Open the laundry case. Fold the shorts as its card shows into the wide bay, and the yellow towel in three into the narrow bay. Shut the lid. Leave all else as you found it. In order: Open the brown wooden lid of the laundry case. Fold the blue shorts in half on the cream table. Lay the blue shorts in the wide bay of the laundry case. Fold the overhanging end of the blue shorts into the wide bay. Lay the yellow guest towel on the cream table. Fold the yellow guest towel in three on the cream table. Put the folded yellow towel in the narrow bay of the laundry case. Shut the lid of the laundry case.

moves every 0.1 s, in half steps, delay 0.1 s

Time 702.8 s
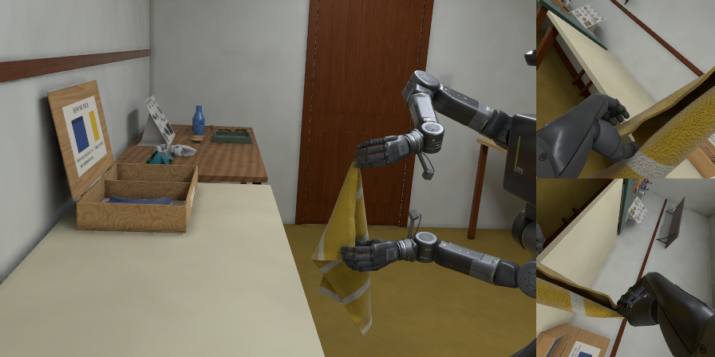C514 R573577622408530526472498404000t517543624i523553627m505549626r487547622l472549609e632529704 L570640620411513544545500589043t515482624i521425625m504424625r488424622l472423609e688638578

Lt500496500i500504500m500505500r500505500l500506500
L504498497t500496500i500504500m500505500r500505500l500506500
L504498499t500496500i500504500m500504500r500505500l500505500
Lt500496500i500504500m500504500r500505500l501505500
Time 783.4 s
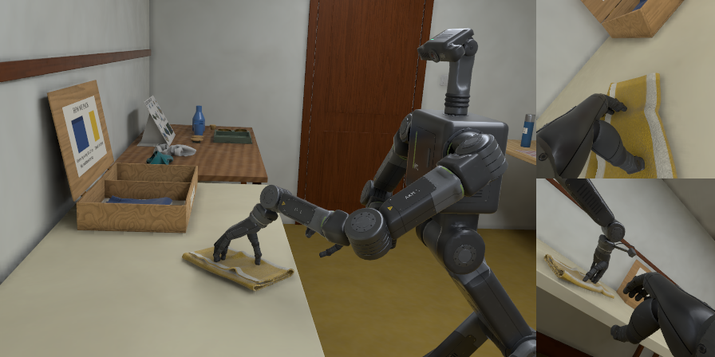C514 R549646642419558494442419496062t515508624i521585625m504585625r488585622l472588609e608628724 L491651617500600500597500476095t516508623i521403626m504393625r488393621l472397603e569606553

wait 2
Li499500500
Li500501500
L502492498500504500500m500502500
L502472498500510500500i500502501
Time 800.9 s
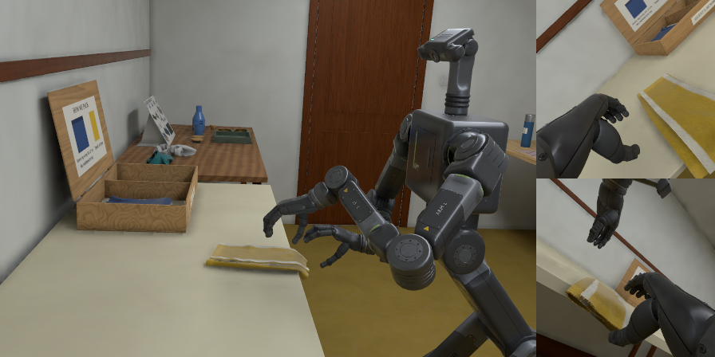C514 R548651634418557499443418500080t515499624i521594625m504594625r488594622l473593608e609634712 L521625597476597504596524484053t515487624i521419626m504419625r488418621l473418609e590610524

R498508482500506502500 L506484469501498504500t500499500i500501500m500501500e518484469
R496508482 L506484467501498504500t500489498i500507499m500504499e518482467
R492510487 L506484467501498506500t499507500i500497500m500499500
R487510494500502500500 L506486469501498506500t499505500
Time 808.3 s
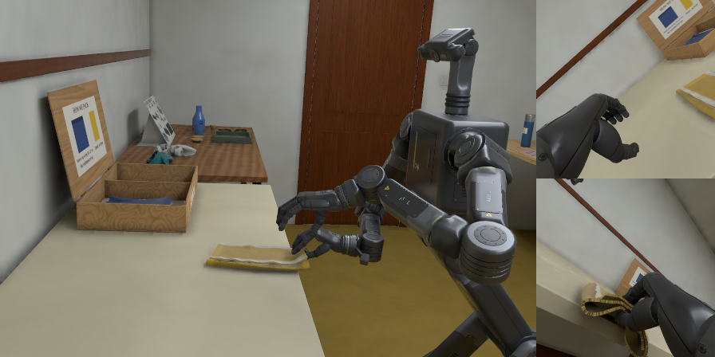C514 R533649629417556503444417502006t516531626i521552626m504551626r488547622l472551609e601634705 L526609564458591504590542491050t515486625i521421625m504421625r488420621l473418609e615592497

Rt506549474i498474487m501487493l500499500
hold
hold
hold
hold
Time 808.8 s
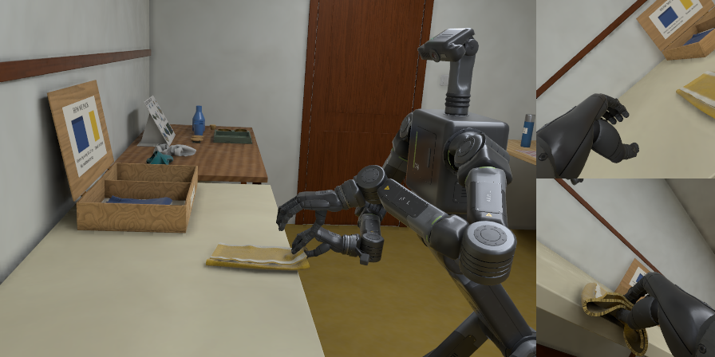C514 R533649629417556503444417502003t516534626i521553626m505553626r487548622l472549609e601634705 L526609564458591504590542491050t515486625i521421625m504421625r488420621l473418609e615592497

hold
Rt506548473i497472486m500485492
hold
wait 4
R490482503500500498500
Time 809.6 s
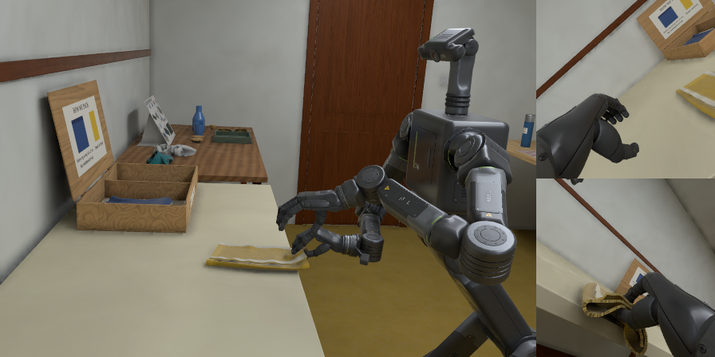C514 R533649629417556503444417502003t517534626i522552626m509553626r487548622l472549609e601634705 L526609564458591504590542491050t515486625i521421625m504421625r488420621l473418609e615592497

R482466504499498496500
R478458505
R478458505499500496500
R478458505499500496500
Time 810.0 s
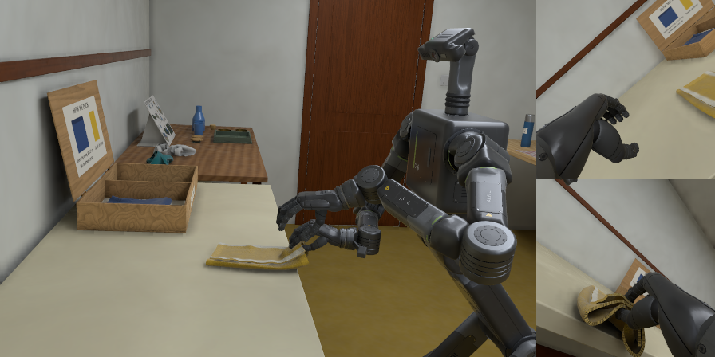C514 R530642629418558502442418501003t517534626i522552626m509553626r487548622l473549609e598633706 L526609564458591504590542491050t515486625i521421625m504421625r488420621l473418609e615592497

R478458505499500496500e476490503
R478458505499500496500
R478458505499500496500
R476458505499500496500
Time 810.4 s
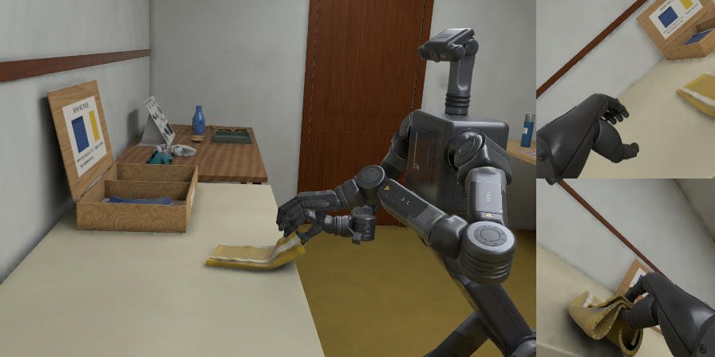C514 R525634630420560502440420502003t517534626i522552626m509553626r487548622l473549609e594631706 L526609564458591504590542491050t515486625i521421625m504421625r488420621l473418609e615592497

R477460507499500496500
R475458507499498496500
R475460507499498496500
R473460508499498496500e472482502
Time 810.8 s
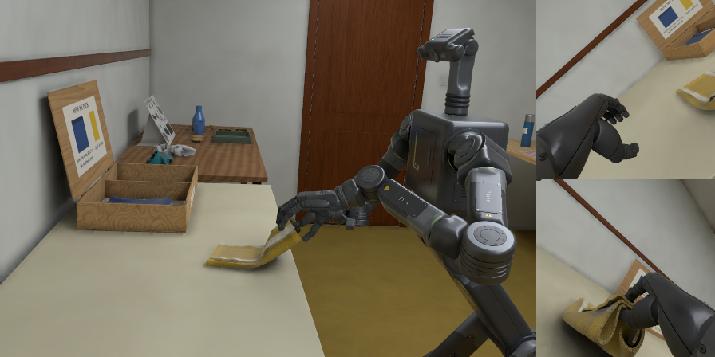C514 R520626630422563501437422501003t517534626i522552626m509553626r487548622l473549609e590629706 L526609564458591504590542491050t515486625i521421625m504421625r488420621l473418609e615592497

R473462508499498496500e472482502
R473462510499500496500e474482502
R475462509499498494500
R475460507
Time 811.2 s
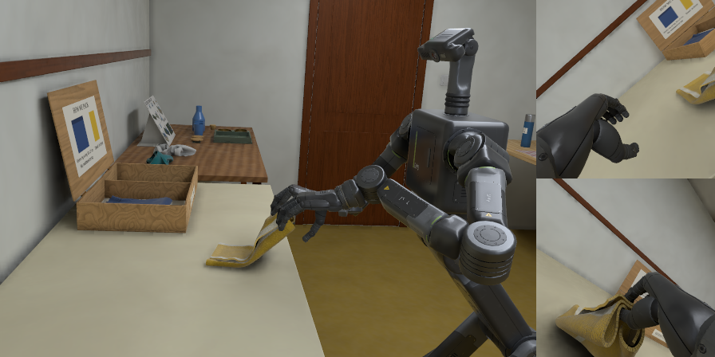C514 R515618632424565501435424501003t517534626i522552626m509553626r487548622l473549609e584625707 L526609564458591504590542491050t515486625i521421625m504421625r488420621l473418609e615592497

R475462507499498496500
R473460508499498496500
R473460508499498496500
R475460507499498496500
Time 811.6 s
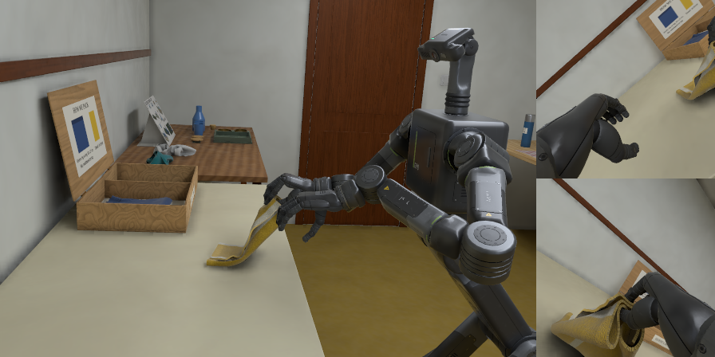C514 R509610633426567500433426500003t517534626i522552626m508552626r487548622l473549609e579622706 L526609564458591504590542491050t515486625i521421625m504421625r488420621l473418609e615592497

R475460509499500496500
R475460511499498496500e470476502
R476460513499498496500e473474508
R476460515501496496500
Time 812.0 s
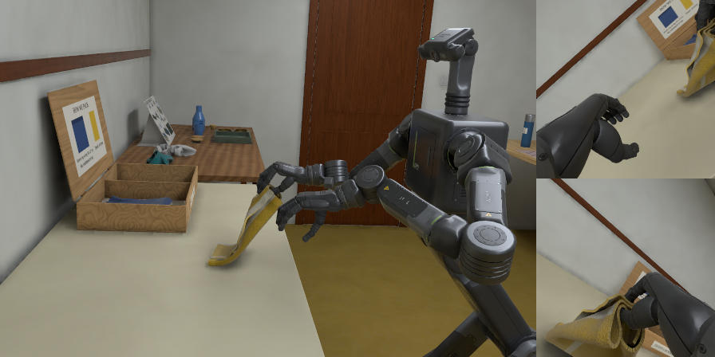C514 R504603634428570499430428500003t517534626i522552626m508552626r487548622l473549609e574618706 L526609564458591504590542491050t515486625i521421625m504421625r488420621l473418609e615592497

R478460515
R478462517499496496500
R478462517
R476460517500496498500
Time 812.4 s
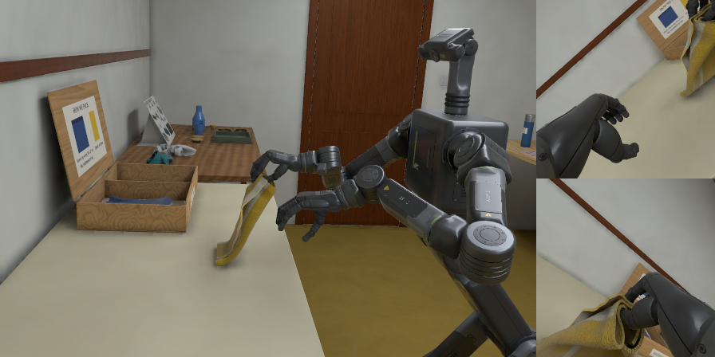C514 R499595637430572497428430498003t517534626i522552626m508552626r487548622l473549609e570613708 L526609564458591504590542491050t515486625i521421625m504421625r488420621l473418609e615592497

R478460515500496498500
R478460515499496496500
R478460515e479468507
R478462515499498496500
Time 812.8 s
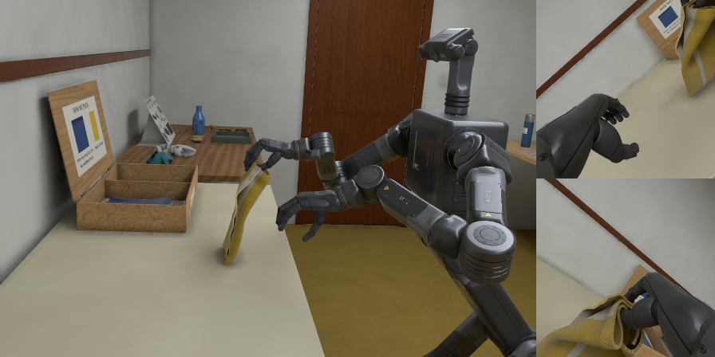C514 R494587640432573495427432496003t517534626i522552626m508552626r487548622l473549609e566607709 L526609564458591504590542491050t515486625i521421625m504421625r488420621l473418609e615592497

R480462517500498498500
R485462522500498498500
R490462530
R494462531
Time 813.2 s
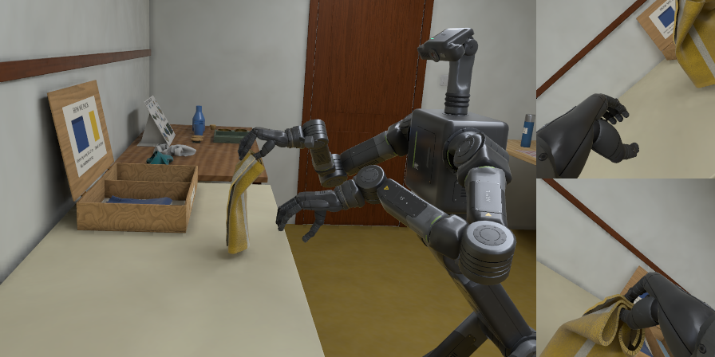C514 R490580643433574494426433495003t517534626i522552626m508552626r487548622l473549609e563602711 L526609564458591504590542491050t515486625i521421625m504421625r488420621l473418609e615592497

R496464529
R498476518
hold
hold
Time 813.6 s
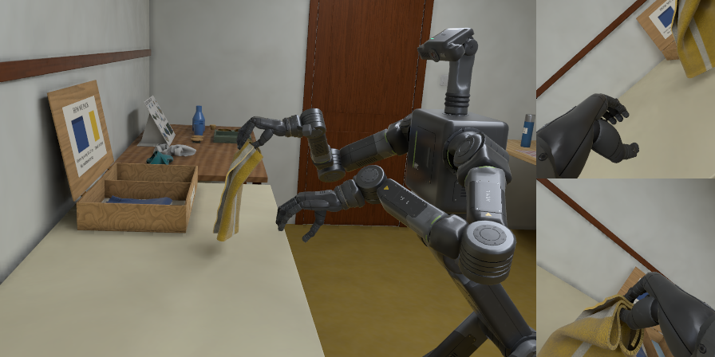C514 R489574648433574494426433495003t517534626i522552626m508552626r487548622l473549609e563600713 L526609564458591504590542491050t515486625i521421625m504421625r488420621l473418609e615592497

R502498502
hold
hold
hold
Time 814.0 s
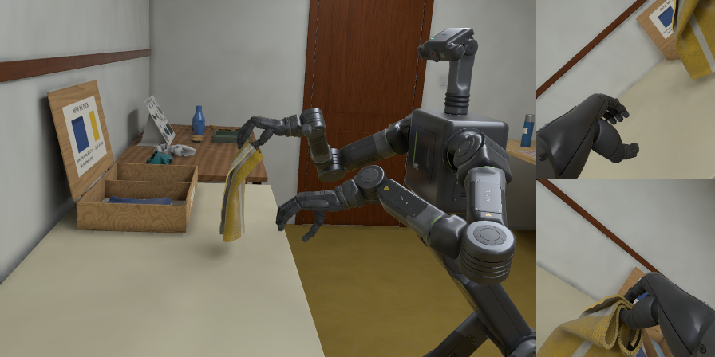C514 R489574648433574494426433495003t517534626i522552626m508552626r487548622l473549609e563600713 L526609564458591504590542491050t515486625i521421625m504421625r488420621l473418609e615592497

hold
hold
hold
hold
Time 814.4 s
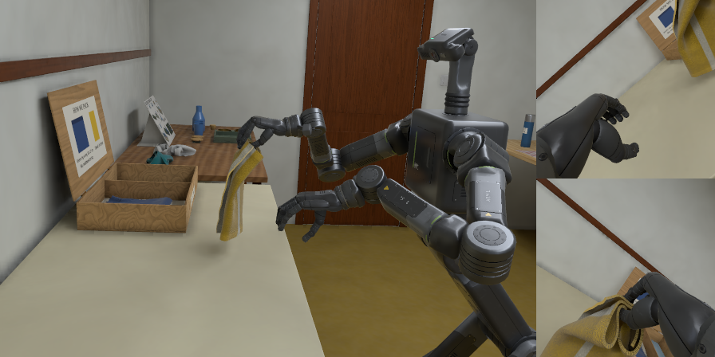C514 R489574648433574494426433495003t517534626i522552626m508552626r487548622l473549609e563600713 L526609564458591504590542491050t515486625i521421625m504421625r488420621l473418609e615592497

hold
hold
hold
hold
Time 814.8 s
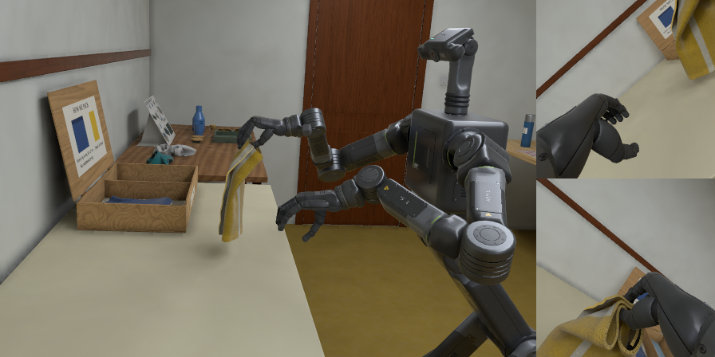C514 R489575648433574494426433495003t517534626i522552626m508552626r487548622l473549609e563600713 L526609564458591504590542491050t515486625i521421625m504421625r488420621l473418609e615592497

hold
hold
hold
hold
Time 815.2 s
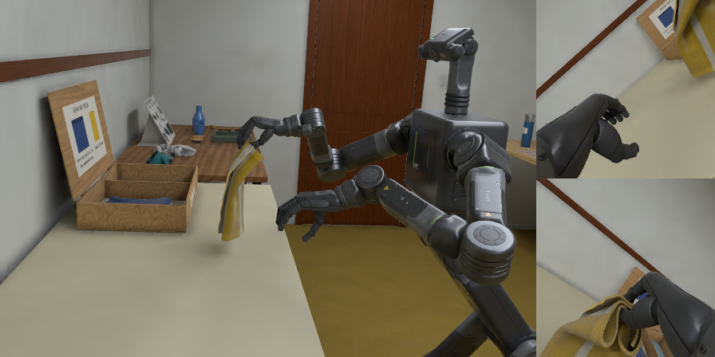C514 R489574648433574494426433495003t517534626i522552626m508552626r487548622l473549609e563600713 L526609564458591504590542491050t515486625i521421625m504421625r488420621l473418609e615592497

hold
hold
hold
hold
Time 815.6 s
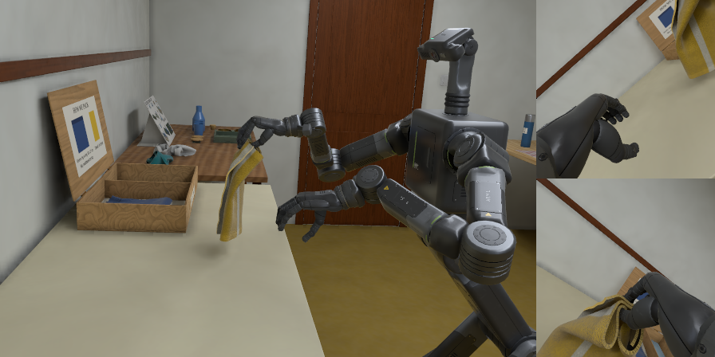C514 R489574648433574494426433495003t517534626i522552626m508552626r487548622l473549609e563600713 L526609564458591504590542491050t515486625i521421625m504421625r488420621l473418609e615592497

hold
hold
hold
hold
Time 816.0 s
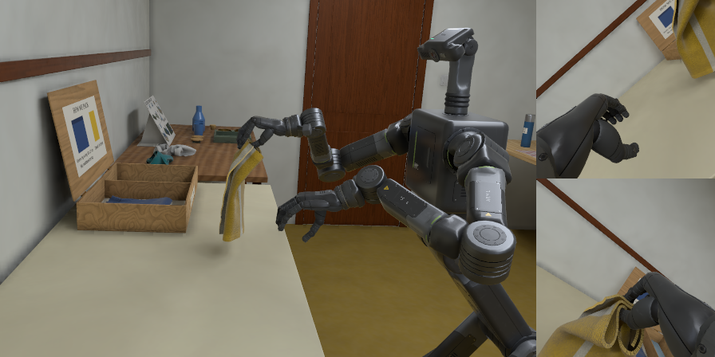C514 R489574648433574494426433495003t517534626i522552626m508552626r487548622l473549609e563600713 L526609564458591504590542491050t515486625i521421625m504421625r488420621l473418609e615592497

hold
hold
hold
hold
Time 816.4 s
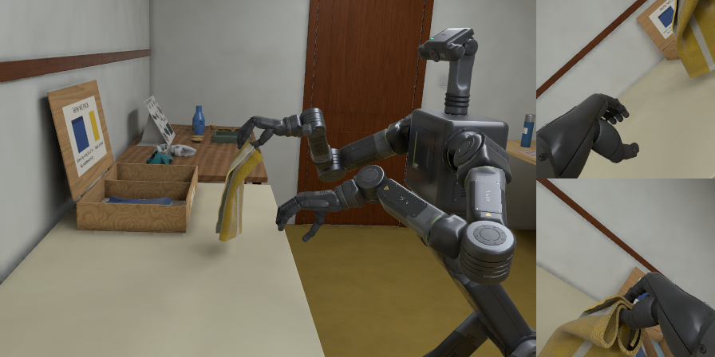C514 R489574648433574494426433495003t517534626i522552626m508552626r487548622l473549609e563600713 L526609564458591504590542491050t515486625i521421625m504421625r488420621l473418609e615592497

hold
hold
hold
hold
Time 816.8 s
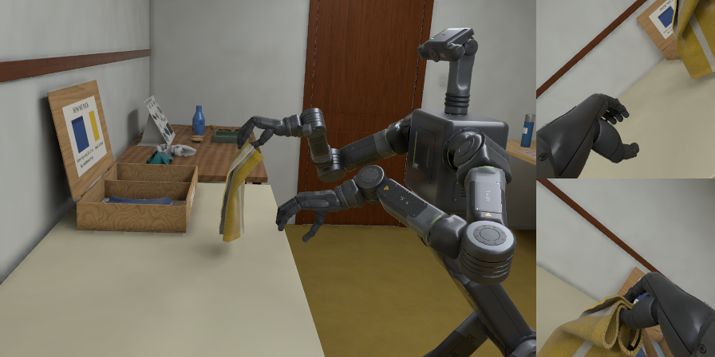C514 R489574648433574494426433495003t517534626i522552626m508552626r487548622l473549609e563600713 L526609564458591504590542491050t515486625i521421625m504421625r488420621l473418609e615592497

hold
hold
hold
hold
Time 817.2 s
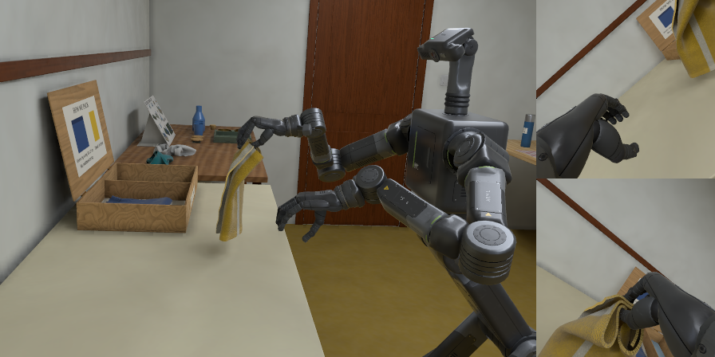C514 R489574648433574494426433495003t517534626i522552626m508552626r487548622l473549609e563600713 L526609564458591504590542491050t515486625i521421625m504421625r488420621l473418609e615592497

hold
hold
hold
hold
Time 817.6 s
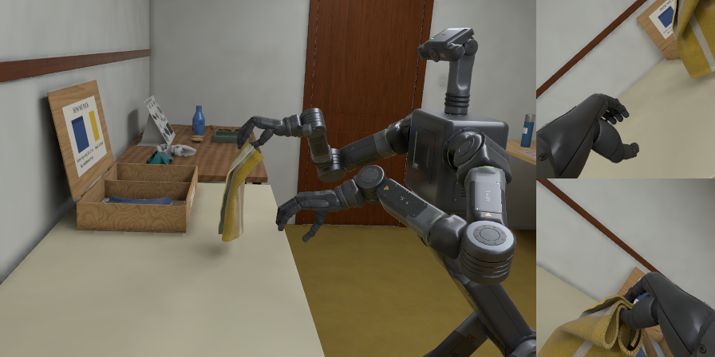C514 R489574648433574494426433495003t517534626i522552626m508552626r487548622l473549609e563600713 L526609564458591504590542491050t515486625i521421625m504421625r488420621l473418609e615592497

hold
hold
hold
hold
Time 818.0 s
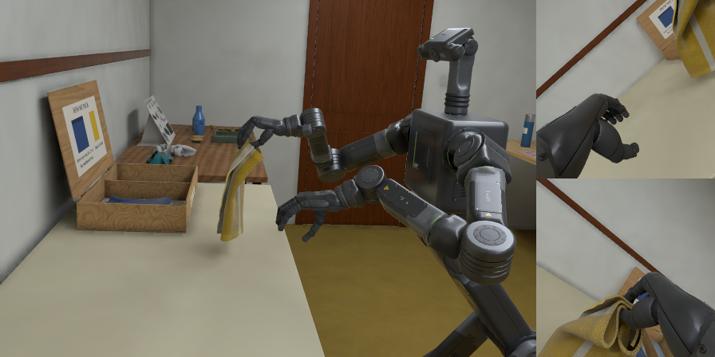C514 R489574648433574494426433495003t517534626i522552626m508552626r487548622l473549609e563600713 L526609564458591504590542491050t515486625i521421625m504421625r488420621l473418609e615592497

hold
hold
hold
hold
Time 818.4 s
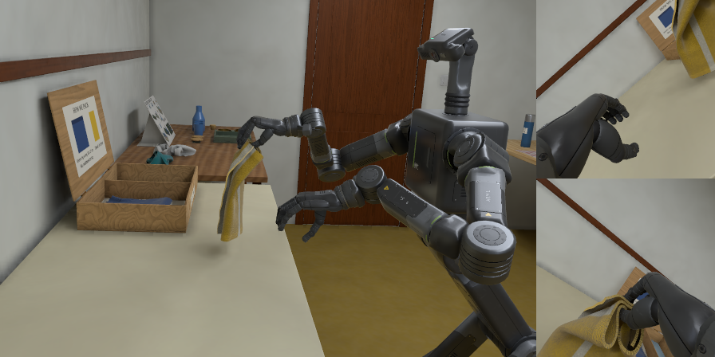C514 R489574648433574494426433495003t517534626i522552626m508552626r487548622l473549609e563600713 L526609564458591504590542491050t515486625i521421625m504421625r488420621l473418609e615592497

hold
hold
hold
hold
R497492508501500494500
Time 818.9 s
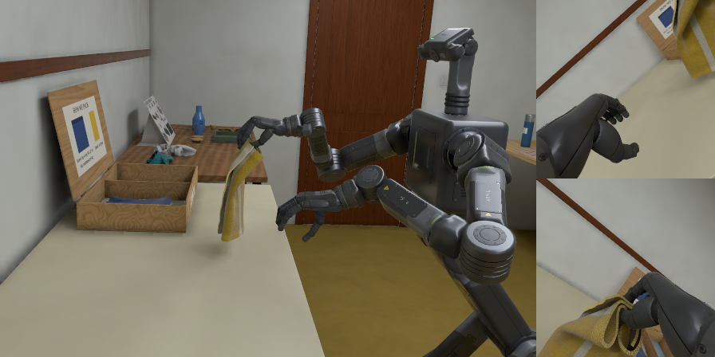C514 R489574648433574494426433495003t517534626i522552626m508552626r487548622l473549609e563600713 L526609564458591504590542491050t515486625i521421625m504421625r488420621l473418609e615592497

R492486513502500486500
R488482514502500482500
R489484512502500482500
R490484513502500482500
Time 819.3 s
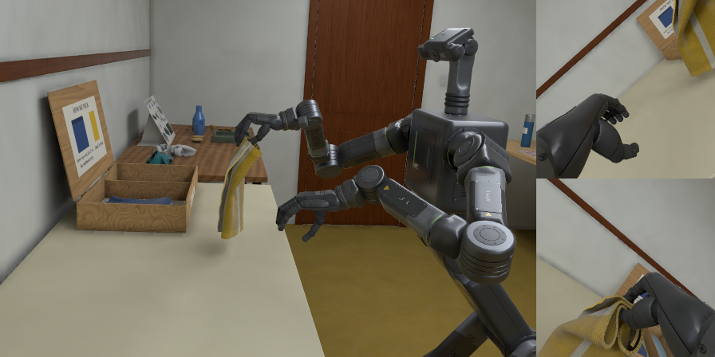C514 R487572650442581495419442494003t517534626i522552626m508552626r487548622l473549609e560595712 L526609564458591504590542491050t515486625i521421625m504421625r488420621l473418609e615592497

R490484515502500482500
R490482515502500482500
R490482513502500482500
R490484513502500484500
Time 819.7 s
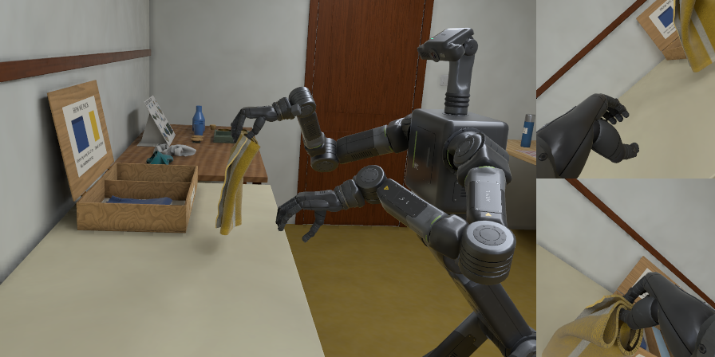C514 R485570653453588496412453494003t517533626i522552626m508552626r487548622l473549609e556589710 L526609564458591504590542491050t515486625i521421625m504421625r488420621l473418609e615592497

R488484514502500484500
R488484514502500482500e485466496
R490484513502500482500
R490484513502500482500
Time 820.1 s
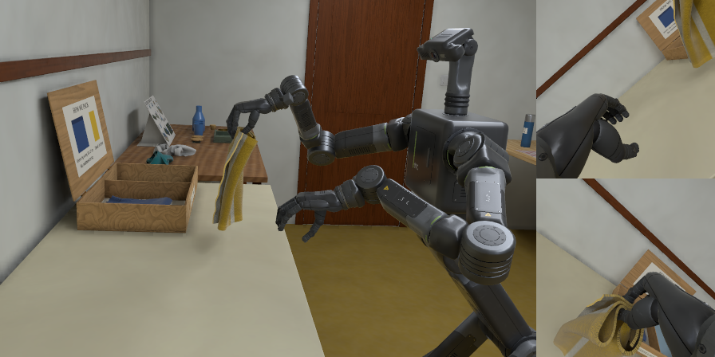C514 R482567655465594498407465493003t517533626i522551626m508552626r487548622l473549609e553582709 L526609564458591504590542491050t515486625i521421625m504421625r488420621l473418609e615592497

R490484513502500482500
R492484513502500484500
R494486513502500484500
R494486515502500482500
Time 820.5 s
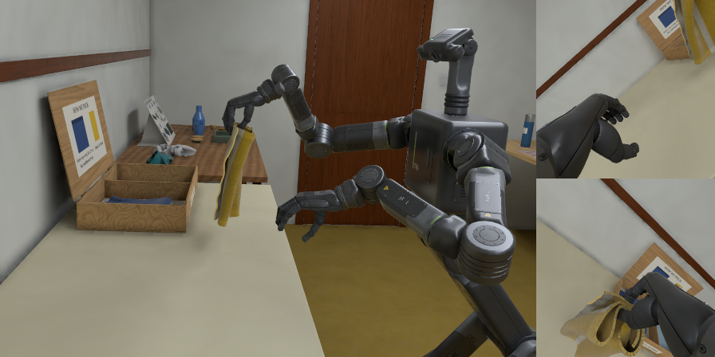C514 R480565658477597499403477493003t517533626i522551626m508552626r487548622l473549609e551576706 L526609564458591504590542491050t515486625i521421625m504421625r488420621l473418609e615592497

R496486515502500482500
R496484515502500482500
R496486513500500484500
R496486513500500482500
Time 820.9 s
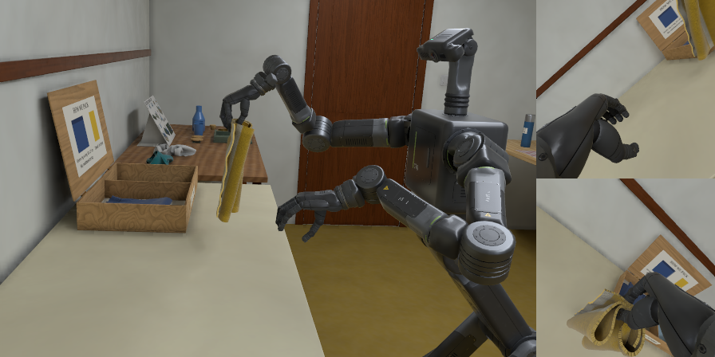C514 R479562660490600500401490493003t517533626i522551626m508552625r487548622l473549609e549570704 L526609564458591504590542491050t515486625i521421625m504421625r488420621l473418609e615592497

R496486513502500482500
R496486515502500482500
R494488515502500484500
R494488513502500484500
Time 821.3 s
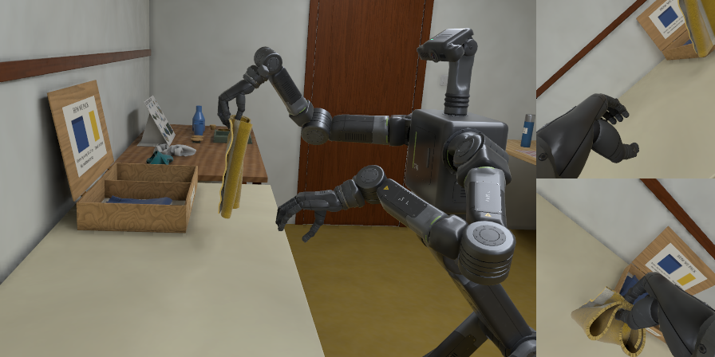C514 R478560663503600501400503493003t517533626i522551626m508552625r487548622l473549609e548563700 L526609564458591504590542491050t515486625i521421625m504421625r488420621l473418609e615592497

R496486513502500484500
R496486515502500482500
R496488513502500482500
R499490508
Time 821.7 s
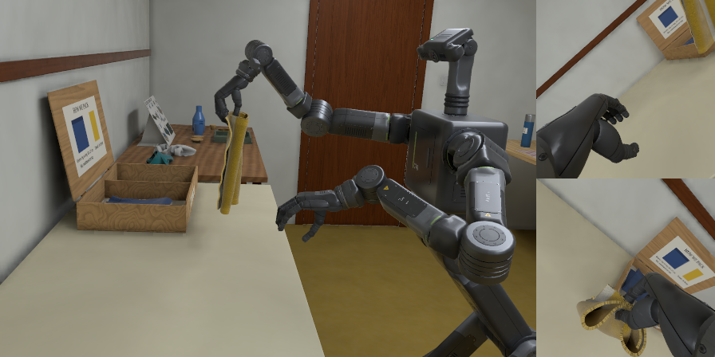C514 R477558665516599502402516493003t517533626i522551626m508552625r487548622l473549609e547555696 L526609564458591504590542491050t515486625i521421625m504421625r488420621l473418609e615592497

hold
hold
R503498504
hold
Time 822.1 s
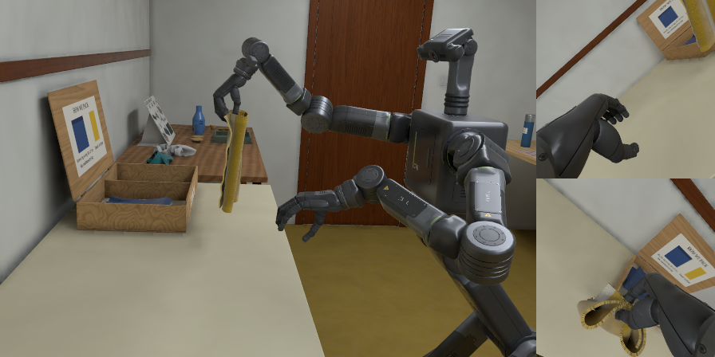C514 R477557666517599502402517493003t517533626i522551626m508552625r487548622l473549609e547554695 L526609564458591504590542491050t515486625i521421625m504421625r488420621l473418609e615592497

hold
hold
hold
hold
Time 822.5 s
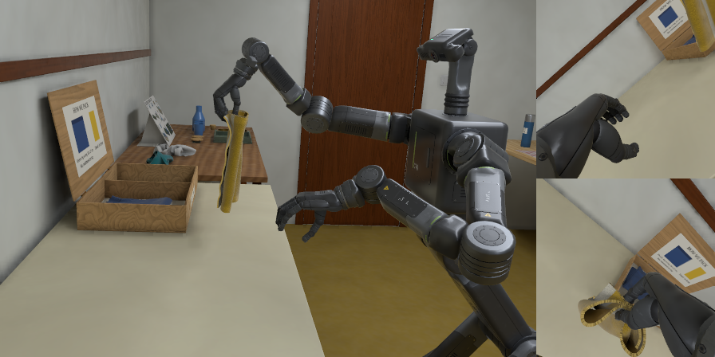C514 R477558666517599502402517493003t517533626i522551626m508552625r487548622l473549609e547554696 L526609564458591504590542491050t515486625i521421625m504421625r488420621l473418609e615592497

hold
R502498502500500498500
hold
hold
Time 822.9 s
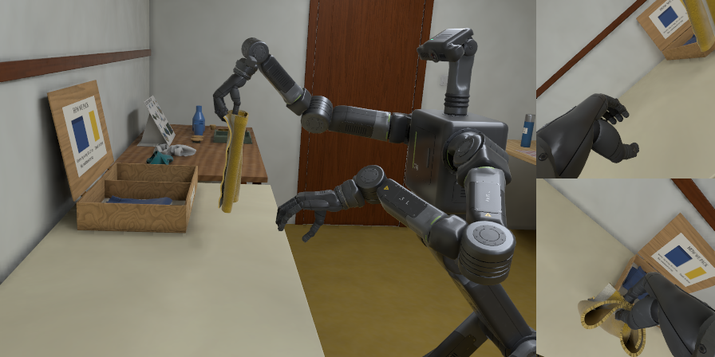C514 R477558666518598502402518493003t517533626i522551626m508551625r487548622l473549609e547554695 L526609564458591504590542491050t515486625i521421625m504421625r488420621l473418609e615592497

hold
hold
hold
hold
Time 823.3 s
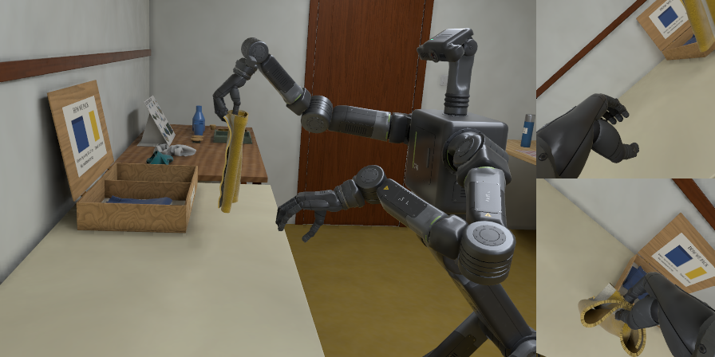C514 R477558666518598502402518493003t517533626i522551626m508551625r487548622l473549609e547554695 L526609564458591504590542491050t515486625i521421625m504421625r488420621l473418609e615592497

hold
hold
hold
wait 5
B501498500
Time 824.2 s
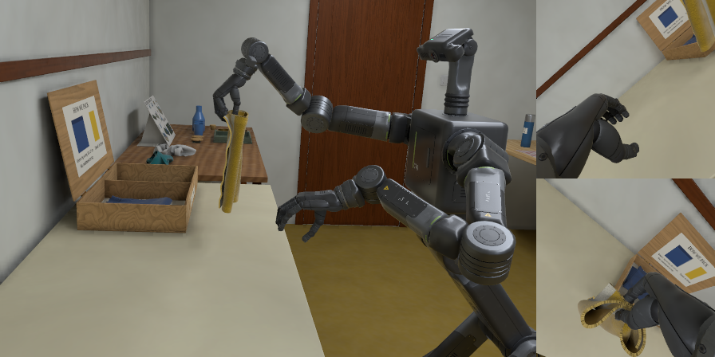C514 R477558666518598502402518493003t517533626i522551626m508551625r487548622l473549609e547554695 L526609564458591504590542491050t515486625i521421625m504421625r488420621l473418609e615592497

B504494500
B508487500
B513481500
B517475500
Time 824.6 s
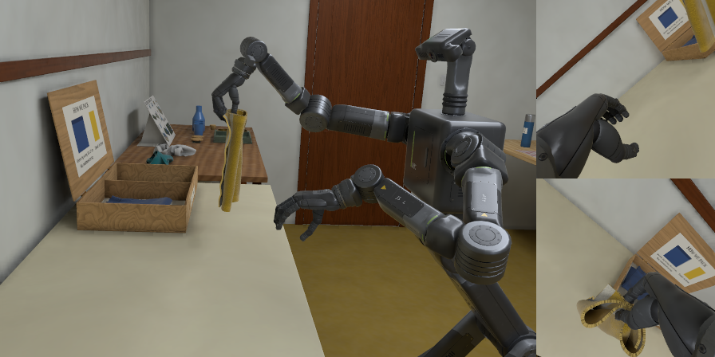C514 R474557669517598502402517493003t517533626i522551626m508552625r487548622l473549609e543554700 L523609568458591505590542491050t515486625i521421625m504421625r488420621l473418609e612593502

B520470500
B523464500
B526460500
B530455501
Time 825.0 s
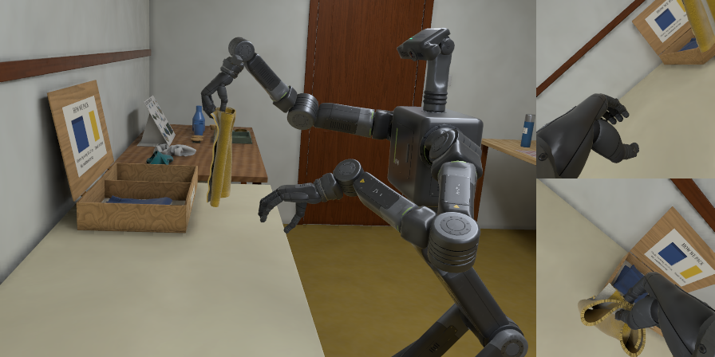C514 R463558684517598502402518493003t517533626i522551626m508552625r487548622l473549609e533554714 L512609582458591504590542491050t515486625i521421625m504421625r488420621l473418609e601593516

B532452501
B534449500
B536445500
B538442500
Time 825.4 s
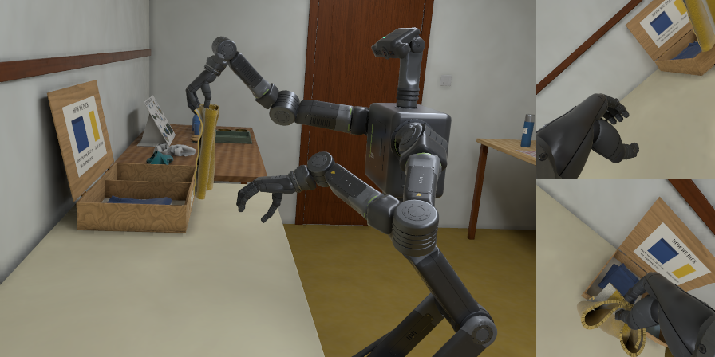C514 R447557704517598502402518493003t517533626i522551626m508552625r487548622l473549609e516554735 L496609603458591504590542491050t515486625i521421625m504421625r488420621l473418609e585592537

B539441500
B541439500
B541439501
B540440500
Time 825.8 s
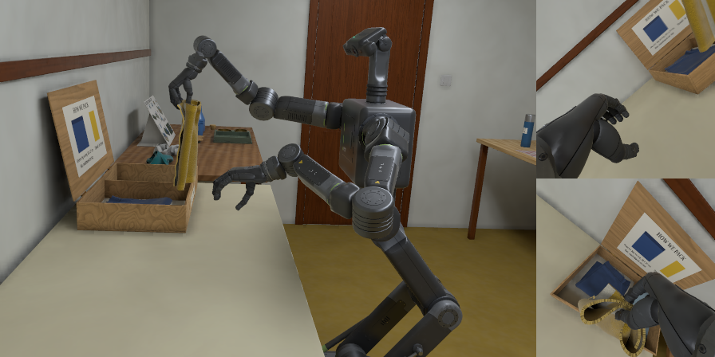C514 R427558729518598502402518492003t517533626i522551626m508552625r487548622l473549609e497554759 L477609628458591504590542491050t515486625i521421625m504421625r488420621l473418609e566592561

B540439500
B538442500
B537443501
B536445500
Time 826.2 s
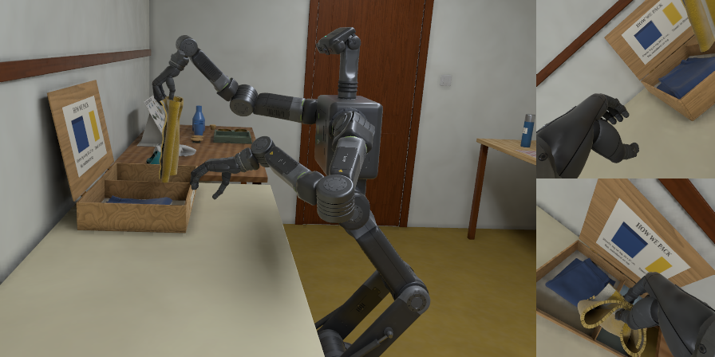C514 R409558753518598502402518492003t517533626i522551626m508551625r487548622l473549609e479554783 L458609652458591504590542491050t515486625i521421625m504421625r488420621l473418609e548592585

B534448500
B532452500
B530456501
B526461500
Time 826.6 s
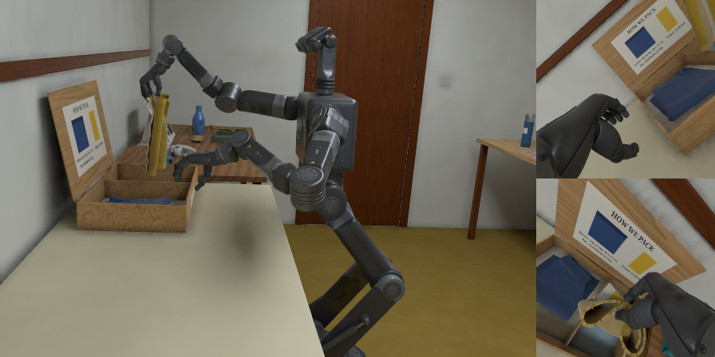C514 R393558774518598502402518492003t517533626i522551626m508551625r487548622l473549609e463554803 L443609672458591504590542491050t515486625i521421625m504421625r488420621l473418609e532592605

B523465500
B519471500
B515477500
B512482500
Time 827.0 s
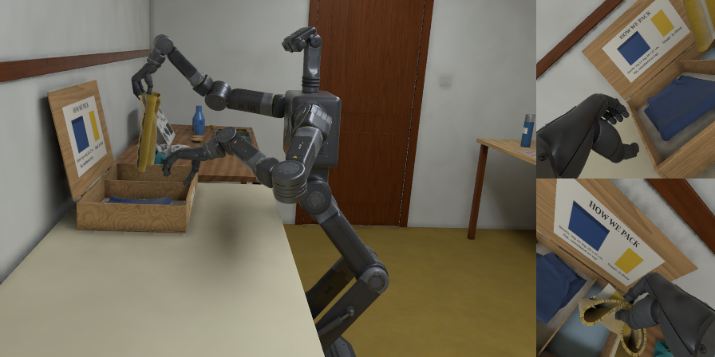C514 R384558786518598502402518492003t517533626i522551626m508551625r487548622l473549609e453554816 L433609685458591504590542491050t515486625i521421625m504421625r488420621l473418609e523592618

B508487500
B504493500
hold
hold
